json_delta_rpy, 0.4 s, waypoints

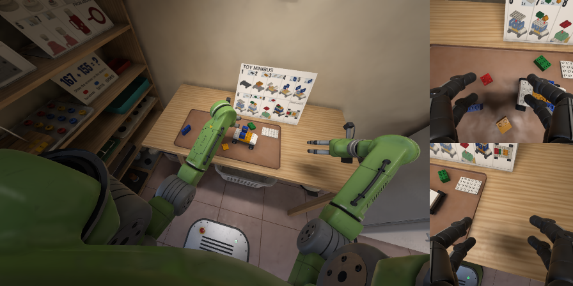R 554 -343 173, 55 14 -82, 25 -97 0, 88, tips 18 -52 147, 18 51 147, -18 51 147, -18 -51 147. L 622 93 142, 62 2 -79, 4 -100 0, 77, tips 18 47 147, 18 -46 147, -18 -46 146, -18 46 147. Base. Head 15 56. Camera 102 18 703, 54 15 -83, 26 -96 0

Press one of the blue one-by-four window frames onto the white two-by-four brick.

{"right": {"position": {"x": 0.1, "y": -0.1, "z": -0.1}, "grip": 0.70, "thumb": {"thumb_x": 0.0, "thumb_y": -0.1, "thumb_z": 0.0}, "index": {"index_x": 0.0, "index_y": 0.3, "index_z": 0.0}, "middle": {"middle_x": 0.0, "middle_y": -0.4, "middle_z": -0.1}, "ring": {"ring_x": 0.0, "ring_y": -0.3, "ring_z": 0.0}}, "left": {"position": {"x": -30.9, "y": 83.4, "z": -54.6}, "rotation": {"roll": 0.4, "pitch": -5.9, "yaw": 8.3}, "thumb": {"thumb_x": 0.0, "thumb_y": 0.2, "thumb_z": 0.0}, "index": {"index_x": 0.0, "index_y": -0.3, "index_z": 0.0}, "middle": {"middle_x": 0.0, "middle_y": -0.3, "middle_z": 0.0}, "ring": {"ring_x": 0.0, "ring_y": 0.1, "ring_z": -0.3}}, "base": {"forward": -0.2, "left": 0.1, "turn_left": 0.0}}
